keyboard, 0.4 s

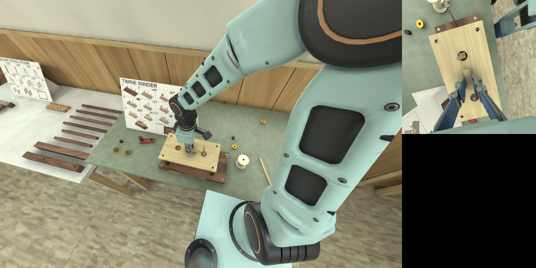R -49 548 300, 0 100 1, -23 1 -97, 18. Base. Camera 692, 0 82 57, 100 0 0

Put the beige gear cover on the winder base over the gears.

> a1 f3 w1 k2 e1 l2 x17
